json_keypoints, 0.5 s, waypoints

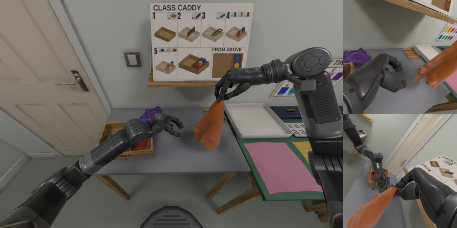R 441 -176 357, 11 41 -90, 23 88 43, 0, tips 14 38 125, 24 47 125, 7 50 126, -10 43 56, -22 42 50. L 447 -43 160, -7 -77 -64, -100 9 0, 34, tips 15 -22 124, 24 -71 125, 6 -72 126, -10 -40 66, -21 -39 60. Base. Head 0 42. Camera 94 -1 612, 72 0 -70, 0 -100 0
{"right": {"points": [428.4, -225.2, 465.6, 438.8, -184.4, 352.8, 443.4, -166.9, 361.3], "thumb": [13.6, 38.5, 125.2], "index": [24.4, 47.3, 124.7], "middle": [7.1, 49.8, 126.1], "ring": [-10.5, 43.1, 55.8], "little": [-21.9, 41.7, 50.4]}, "left": {"points": [454.5, 49.5, 236.7, 419.7, -40.4, 160.2, 473.5, -45.1, 160.3], "thumb": [15.3, -22.4, 124.4], "index": [23.7, -71.3, 125.4], "middle": [6.2, -71.7, 125.7], "ring": [-9.6, -40.2, 65.9], "little": [-21.3, -39.1, 59.8]}, "base": [0.0, 0.0, 0.000], "head": [-0.001, 0.732]}

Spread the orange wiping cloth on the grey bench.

{"right": {"points": [428.5, -225.3, 465.6, 438.9, -184.5, 352.8, 443.4, -167.0, 361.3], "thumb": [16.1, 52.6, 120.6], "index": [22.3, 42.6, 123.0], "middle": [5.9, 43.6, 122.9], "ring": [-10.7, 43.4, 55.6], "little": [-21.4, 41.7, 50.3]}, "left": {"points": [450.4, 19.6, 259.8, 414.9, -71.9, 185.8, 468.5, -76.6, 185.4], "thumb": [15.4, -22.7, 124.5], "index": [24.3, -71.1, 125.9], "middle": [6.2, -71.8, 125.7], "ring": [-9.7, -40.1, 65.5], "little": [-20.8, -39.2, 59.2]}}
